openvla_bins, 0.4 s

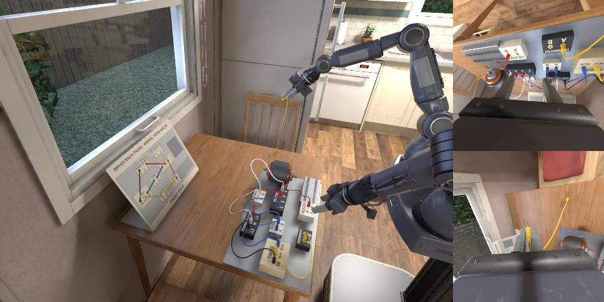R 284 -256 1259, -60 53 60, 71 70 10, 10. L 334 190 939, -43 38 82, -65 50 -57, 60. Base. Camera 837, 2 -83 -56

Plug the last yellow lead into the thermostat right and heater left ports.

133 92 85 68 179 167 0 120 72 182 138 168 137 138 128 128 128
